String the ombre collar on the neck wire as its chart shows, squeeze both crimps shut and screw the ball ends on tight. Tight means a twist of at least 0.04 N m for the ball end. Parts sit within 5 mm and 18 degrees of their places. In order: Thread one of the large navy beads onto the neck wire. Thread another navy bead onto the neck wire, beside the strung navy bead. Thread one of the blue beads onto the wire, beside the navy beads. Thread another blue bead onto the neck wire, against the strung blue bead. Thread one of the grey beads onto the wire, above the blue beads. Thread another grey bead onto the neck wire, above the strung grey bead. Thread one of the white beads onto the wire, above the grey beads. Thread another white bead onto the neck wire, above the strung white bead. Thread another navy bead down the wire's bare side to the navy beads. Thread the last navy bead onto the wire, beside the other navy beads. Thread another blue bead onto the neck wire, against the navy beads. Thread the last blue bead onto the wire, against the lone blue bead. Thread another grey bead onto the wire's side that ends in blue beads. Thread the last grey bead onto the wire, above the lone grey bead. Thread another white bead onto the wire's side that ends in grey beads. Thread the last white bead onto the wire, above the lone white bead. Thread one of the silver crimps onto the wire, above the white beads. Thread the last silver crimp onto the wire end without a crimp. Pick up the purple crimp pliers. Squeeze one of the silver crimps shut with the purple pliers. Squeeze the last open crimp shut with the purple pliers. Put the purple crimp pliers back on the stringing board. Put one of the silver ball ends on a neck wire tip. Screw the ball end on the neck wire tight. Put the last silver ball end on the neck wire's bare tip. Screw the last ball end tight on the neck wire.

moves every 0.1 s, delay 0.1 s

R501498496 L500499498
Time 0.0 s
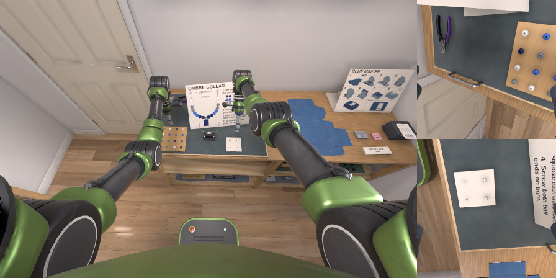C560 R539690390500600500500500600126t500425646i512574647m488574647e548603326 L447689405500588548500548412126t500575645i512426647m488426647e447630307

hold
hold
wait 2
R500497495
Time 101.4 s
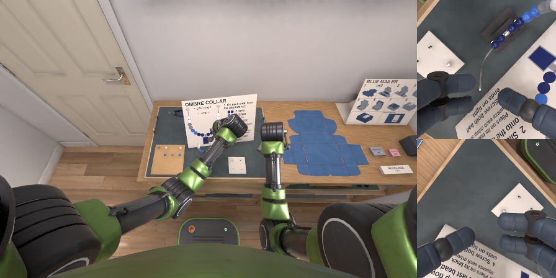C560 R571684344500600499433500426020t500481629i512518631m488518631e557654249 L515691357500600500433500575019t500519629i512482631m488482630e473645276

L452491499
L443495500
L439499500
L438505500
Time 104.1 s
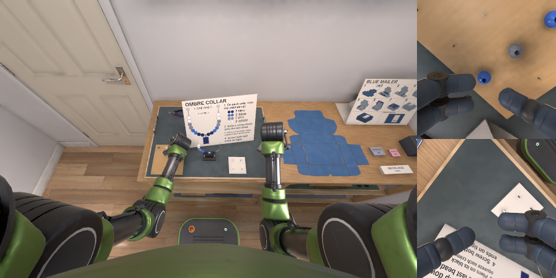C560 R571684344500600499433500426020t500481629i512518631m488518631e558654249 L457728357500600500433500575020t500520629i512482631m488482630e451653262

L499513499
L499519498
L500521498
L500517498
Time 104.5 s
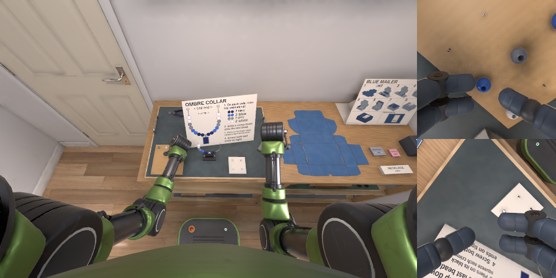C560 R571684344500600499433500426020t500481629i512518631m488518631e558654249 L457733357500600500433500575020t500520629i512482631m488482630e451652263

L500510499
hold
L500501499
Lt500500501
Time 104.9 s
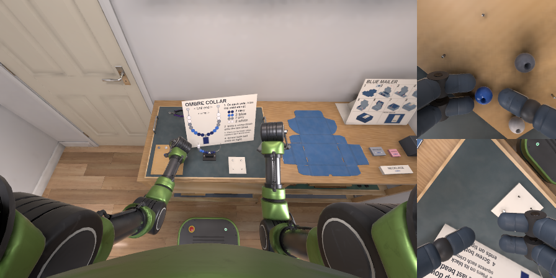C560 R571684344500600499433500426020t500481629i512518631m488518631e558654249 L457736357500600500433500575020t500519629i512482631m488482630e451652264

Lt500497501i500504500m500504500
L500501499t500496501i500505500m500505500
Lt500496501i500505500
Lt500496501i500505500m500505501
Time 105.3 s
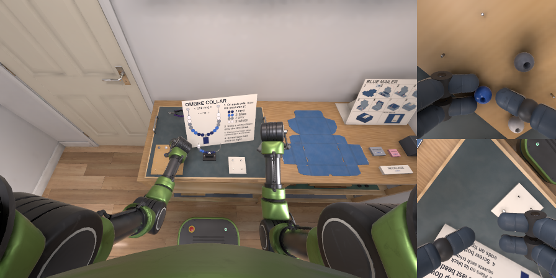C560 R571684344500600499433500426020t500481629i512518631m488518631e558654249 L457736357500600500433499575014t500516629i512486631m488485630e452652264

Lt500496501i500505500m500505501
Lt500496501i500505500m500505500
L500502498t500500499i500501499m500501499
Lt500498498i500502498m500501498
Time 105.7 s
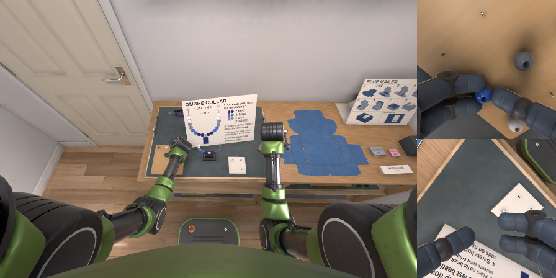C560 R571684344500600499433500426020t500481629i512518631m488518631e558654249 L457736358500600501433499575006t500513630i512490631m488490631e452652264

Lt500496497i500503497m500503497
hold
hold
hold
